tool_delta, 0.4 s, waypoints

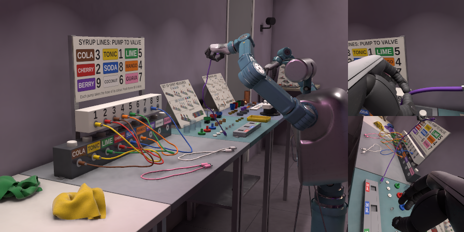R 574 233 2442, -15 98 -12, -87 -19 -45, 24, tips 15 27 124, 24 67 126, 6 66 125. L 187 85 2093, -35 68 64, 93 34 14, 0, tips 17 -35 106, 20 -50 108, 6 -45 63. Base. Camera 520, 0 18 98, 100 0 0

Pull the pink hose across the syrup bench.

R500500500500500500501t500501500i500499500m500500500 L344522541494464496500t501492496i501510493m500500501 B500500500
